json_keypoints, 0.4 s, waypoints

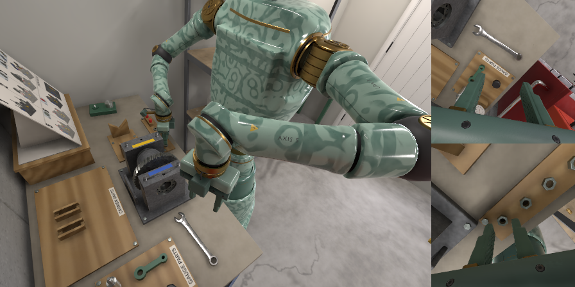R 317 -175 850, 0 0 -100, -49 -87 0, 27. L 423 293 1084, 1 0 -100, -44 90 -1, 54. Base. Camera 588 489 1501, -48 -55 -68, -81 57 11
{"right": {"points": [316.9, -175.5, 969.5, 328.5, -155.1, 849.5, 305.4, -195.9, 849.5]}, "left": {"points": [421.6, 293.7, 1203.6, 406.6, 326.7, 1083.4, 439.0, 260.3, 1083.9]}, "base": [0.0, 0.0, 0.000]}

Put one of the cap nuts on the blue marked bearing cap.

{"right": {"points": [316.0, -174.7, 937.7, 327.2, -154.0, 817.7, 304.6, -195.1, 817.7]}, "left": {"points": [421.6, 293.6, 1203.7, 406.6, 326.6, 1083.5, 439.0, 260.2, 1083.9]}, "base": [0.0, 0.1, 0.001]}
